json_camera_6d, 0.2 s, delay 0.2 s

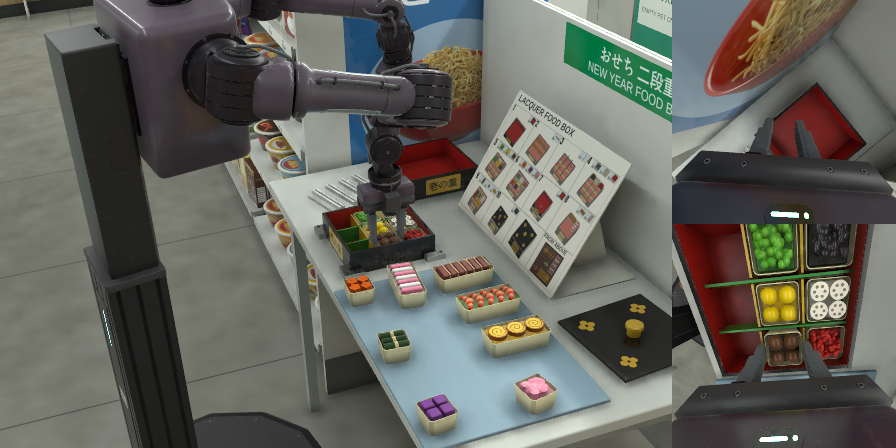R 108 22 1805, 6 87 49, 95 -21 24, 50. L 175 -294 2114, 20 67 72, 89 18 -42, 30. Base. Camera 980, -6 -87 -50
{"right": {"position": [0.108, 0.022, 1.805], "rotation": [-0.313, -0.452, 0.835, 0.948, -0.205, 0.245], "gripper": 0.050}, "left": {"position": [0.175, -0.294, 2.114], "rotation": [0.408, -0.723, 0.557, 0.891, 0.181, -0.417], "gripper": 0.030}, "base": [0.000, 0.000, 0.000]}

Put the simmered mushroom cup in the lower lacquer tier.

{"right": {"position": [0.108, 0.022, 1.804], "rotation": [-0.313, -0.452, 0.835, 0.948, -0.205, 0.244], "gripper": 0.057}, "left": {"position": [0.175, -0.294, 2.114], "rotation": [0.408, -0.724, 0.556, 0.891, 0.182, -0.417], "gripper": 0.030}, "base": [0.000, 0.000, 0.000]}
